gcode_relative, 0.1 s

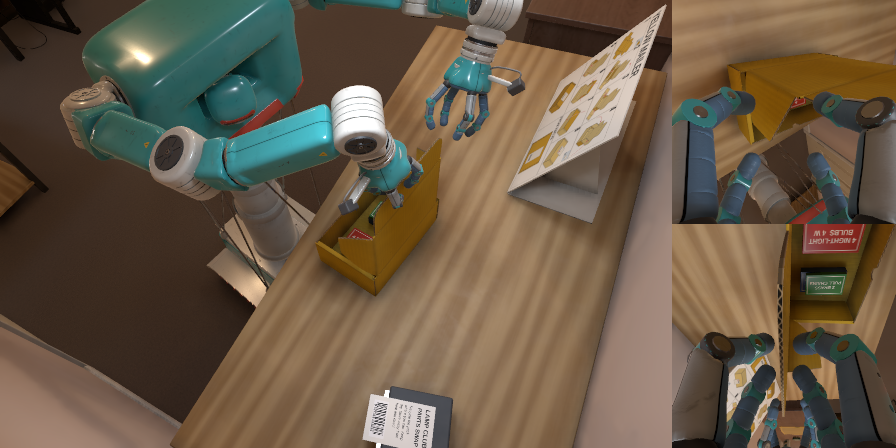R 593 -36 303, 3 32 -95, -74 64 19, 25, tips 0 -19 123, 19 0 123, 0 19 123, -19 0 123. L 576 157 270, 5 -54 -84, 71 -57 41, 62, tips 0 38 123, 37 0 123, 0 -38 123, -37 0 123. Base. Camera 890 -416 939, -43 34 -83, 75 66 -12

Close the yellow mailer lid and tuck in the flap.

T1 G91 G1 X0.2 Y-0.3 Z-1.8 A0.0 B0.0 C0.0 S18.5
T1 M100 (thumb) 0.0 2.5 0.2
T1 M100 (index) -2.7 0.0 0.1
T1 M100 (middle) 0.0 -2.7 0.1
T1 M100 (ring) 1.9 0.0 0.1
T2 G91 G1 X0.0 Y0.0 Z0.0 A0.0 B0.0 C0.0 S62.1
